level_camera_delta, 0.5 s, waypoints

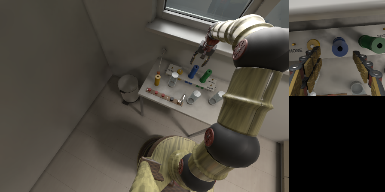R 388 680 590, 7 99 12, 89 -1 -46, 66. Base. Camera 1612, 0 90 43, 100 0 0

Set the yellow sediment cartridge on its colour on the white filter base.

R407490485495501503500 B500500500
